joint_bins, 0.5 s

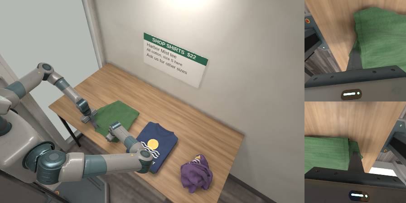R joints 58 40 -95 110 -118 60 -16, 476 -108 18, 0 29 -96, -100 0 0, 0. L joints 78 30 -122 110 -117 42 1, 475 72 18, 0 -29 -96, 100 0 0, 0. Torso joints 887. Base. Camera 92 -705 1319, 53 34 -78, 57 -82 4

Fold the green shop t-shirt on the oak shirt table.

127 129 128 132 125 129 132 0 127 129 128 132 123 130 133 0 128 128 128 128
